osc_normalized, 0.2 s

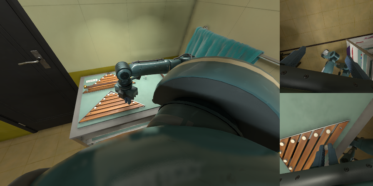R 334 -269 69, 0 0 -100, -99 -15 0, 11. L 302 435 238, 1 0 -100, 52 -85 0, 110. Base. Head -51 48. Camera 79 -61 503, 42 -52 -75, -78 -63 0

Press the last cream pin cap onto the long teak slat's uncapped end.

[0.179, 0.243, -0.002, 0.000, 0.000, 0.000, 1.00, 0.000, 0.000, 0.000, 0.000, 0.000, 0.000, -1.00, 0.000, 0.000, 0.000, 0.000, 0.000]
